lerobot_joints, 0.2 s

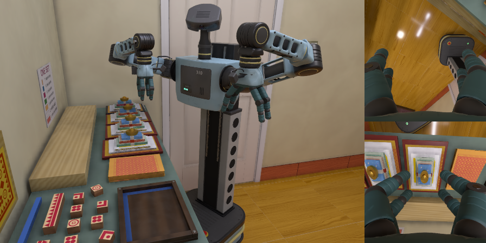R joints 107 27 -79 107 110 -103 20, 377 -48 196, 1 -1 -100, 45 89 0, 46, tips 19 -31 131, 19 31 131, -19 31 131, -19 -31 131. L joints 11 112 9 102 -63 104 -75, 367 436 235, 0 0 -100, 0 -100 0, 112, tips 19 66 131, 19 -66 131, -19 -66 131, -19 66 131. Torso joints 620. Base. Camera 1035 827 472, -67 -66 -34, -71 71 1
{"right_j1.pos": 107.2, "right_j2.pos": 27.5, "right_j3.pos": -79.1, "right_j4.pos": 107.1, "right_j5.pos": 110.0, "right_j6.pos": -103.1, "right_j7.pos": 20.3, "right_grip.pos": 41, "right_thumb_x.pos": 18.7, "right_thumb_y.pos": -31.0, "right_thumb_z.pos": 130.9, "right_index_x.pos": 18.6, "right_index_y.pos": 30.9, "right_index_z.pos": 131.2, "right_middle_x.pos": -18.6, "right_middle_y.pos": 30.9, "right_middle_z.pos": 131.1, "right_ring_x.pos": -18.6, "right_ring_y.pos": -31.0, "right_ring_z.pos": 131.1, "left_j1.pos": 11.0, "left_j2.pos": 112.4, "left_j3.pos": 9.0, "left_j4.pos": 102.5, "left_j5.pos": -63.2, "left_j6.pos": 104.0, "left_j7.pos": -74.6, "left_grip.pos": 100, "left_thumb_x.pos": 18.6, "left_thumb_y.pos": 66.1, "left_thumb_z.pos": 131.0, "left_index_x.pos": 18.6, "left_index_y.pos": -66.1, "left_index_z.pos": 131.0, "left_middle_x.pos": -18.6, "left_middle_y.pos": -66.1, "left_middle_z.pos": 131.0, "left_ring_x.pos": -18.6, "left_ring_y.pos": 66.1, "left_ring_z.pos": 131.0, "t1.pos": 620.5, "forward.pos": 0.0, "left.pos": 0.0, "turn_left.pos": 0.0}

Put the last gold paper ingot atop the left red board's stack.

{"right_j1.pos": 108.3, "right_j2.pos": 26.9, "right_j3.pos": -78.6, "right_j4.pos": 106.6, "right_j5.pos": 111.7, "right_j6.pos": -103.6, "right_j7.pos": 21.0, "right_grip.pos": 41, "right_thumb_x.pos": 18.7, "right_thumb_y.pos": -31.0, "right_thumb_z.pos": 130.8, "right_index_x.pos": 18.6, "right_index_y.pos": 31.8, "right_index_z.pos": 131.0, "right_middle_x.pos": -18.6, "right_middle_y.pos": 31.4, "right_middle_z.pos": 131.0, "right_ring_x.pos": -18.6, "right_ring_y.pos": -31.9, "right_ring_z.pos": 131.1, "left_j1.pos": 10.9, "left_j2.pos": 112.5, "left_j3.pos": 9.1, "left_j4.pos": 102.4, "left_j5.pos": -63.1, "left_j6.pos": 103.9, "left_j7.pos": -74.6, "left_grip.pos": 100, "left_thumb_x.pos": 18.6, "left_thumb_y.pos": 66.1, "left_thumb_z.pos": 131.0, "left_index_x.pos": 18.6, "left_index_y.pos": -66.1, "left_index_z.pos": 131.0, "left_middle_x.pos": -18.6, "left_middle_y.pos": -66.1, "left_middle_z.pos": 131.0, "left_ring_x.pos": -18.6, "left_ring_y.pos": 66.1, "left_ring_z.pos": 131.0, "t1.pos": 620.6, "forward.pos": 0.0, "left.pos": 0.0, "turn_left.pos": 0.0}
